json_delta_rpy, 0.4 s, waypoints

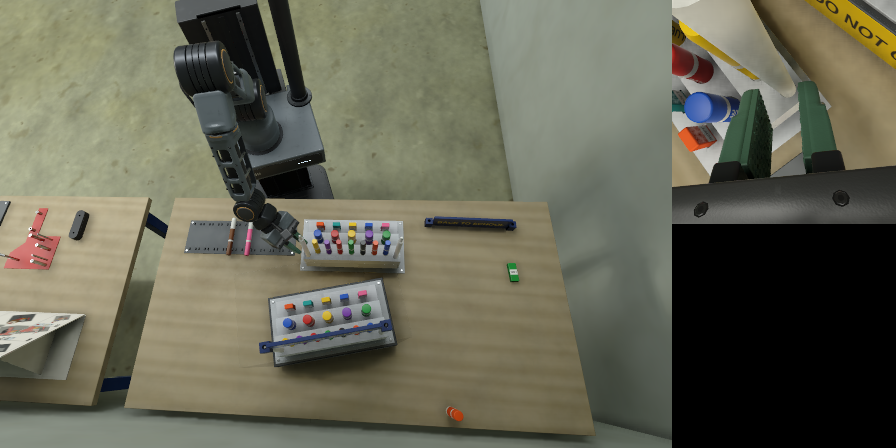R 485 42 997, 52 48 -71, 67 -74 0, 22. Base. Camera 834 122 1934, -38 4 -92, 26 96 -6

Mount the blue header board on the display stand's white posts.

{"arm": {"position": {"x": -45.2, "y": 27.7, "z": 23.1}, "rotation": {"roll": -2.4, "pitch": 4.8, "yaw": 4.0}, "grip": 0.43}, "base": {"forward": -0.2, "left": 0.0, "turn_left": 0.0}}
